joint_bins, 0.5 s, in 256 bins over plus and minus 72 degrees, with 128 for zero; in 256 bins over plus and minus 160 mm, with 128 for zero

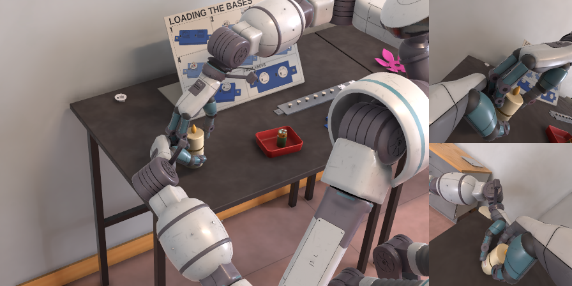R joints 125 6 -89 103 81 -55 12, 555 328 87, 0 -1 -100, 7 100 -1, 46, tips 21 24 153, 30 90 155, 5 91 155. L joints 22 37 28 122 93 -69 26, 558 333 36, 0 -87 -49, -100 0 1, 47, tips 22 -26 153, 30 -92 155, 6 -94 154. Torso joints 270. Camera -585 1274 1214, 59 -53 -61, -64 -76 4

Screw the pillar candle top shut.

131 120 125 139 87 93 224 67 128 122 129 128 132 129 128 131 129 128 128 128 128 128 128 128 68 128 128 128 128 128 128 128 128 128 127
